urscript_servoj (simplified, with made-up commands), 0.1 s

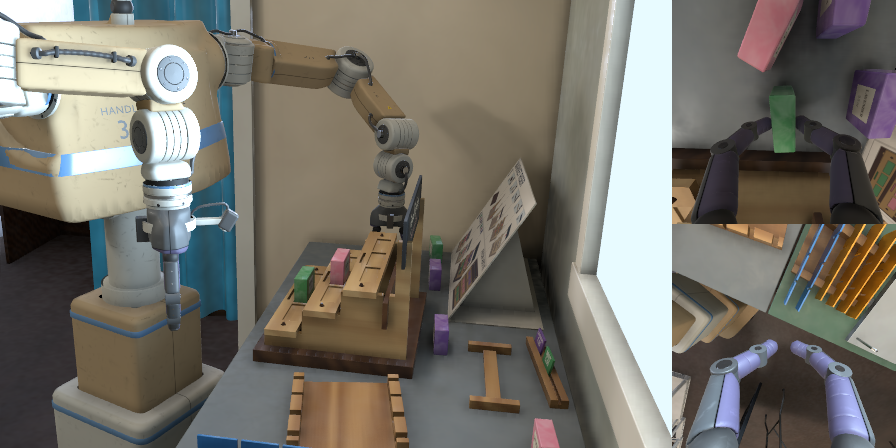R joints 106 40 -104 111 -84 7 -153, 373 -286 236, 3 -4 -100, 69 -72 5, 14, tips 0 -16 146, 0 15 147. L joints 81 65 -117 92 -54 -5 -40, 319 474 46, 0 0 -100, 91 40 0, 24, tips 0 20 146, 0 -20 147. Torso joints 593. Base. Camera 982 -922 638, -48 83 -30, 86 51 2
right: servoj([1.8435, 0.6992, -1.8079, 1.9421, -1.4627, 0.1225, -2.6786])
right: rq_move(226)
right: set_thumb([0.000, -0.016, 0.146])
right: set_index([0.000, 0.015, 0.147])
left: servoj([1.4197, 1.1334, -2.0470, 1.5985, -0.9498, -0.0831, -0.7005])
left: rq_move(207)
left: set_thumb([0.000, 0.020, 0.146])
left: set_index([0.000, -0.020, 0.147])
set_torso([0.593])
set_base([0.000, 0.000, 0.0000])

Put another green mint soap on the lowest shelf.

right: set_thumb([0.000, -0.015, 0.147])
left: servoj([1.4165, 1.1368, -2.0465, 1.6048, -0.9462, -0.0922, -0.6920])
left: rq_move(239)
left: set_thumb([0.000, 0.018, 0.146])
left: set_index([0.000, -0.015, 0.146])
set_base([0.000, 0.000, -0.0004])
